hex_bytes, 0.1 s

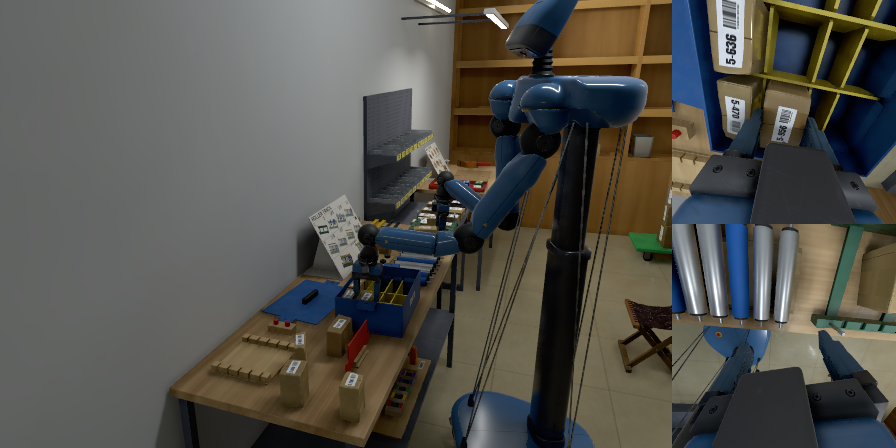R 450 683 2104, -5 100 6, 9 -5 99, 94. L 87 744 1545, -4 100 1, 94 4 -34, 59. Base. Camera 1700, -1 30 95, 100 2 0

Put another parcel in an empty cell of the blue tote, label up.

8008008008008008000007FE80080A800800800367800800800
